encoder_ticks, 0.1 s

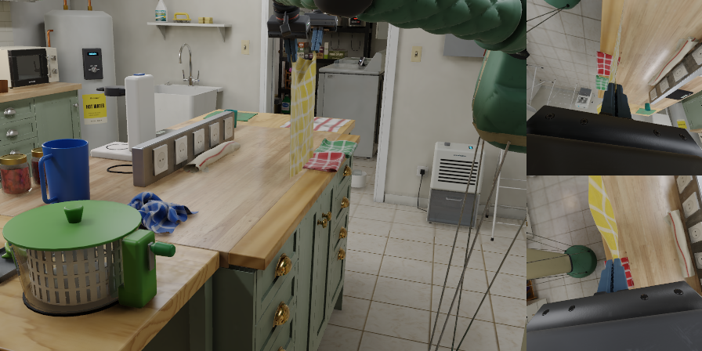R joints 118 55 -112 117 121 -60 -38, 685 -169 1320, 0 48 -87, 100 -1 0, 2. L joints 100 51 -92 117 111 -66 -28, 687 100 1307, 0 -48 -88, 100 -1 0, 2. Torso joints 857. Base. Camera 264 1575 1400, 31 -91 -28, -94 -33 2
3388,2678,770,3376,3427,1365,1621,2,3190,2630,996,3374,3309,1300,1729,2,857,0,0,2048

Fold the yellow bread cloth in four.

3388,2678,770,3376,3428,1364,1621,0,3189,2630,996,3373,3310,1299,1728,0,857,0,0,2048
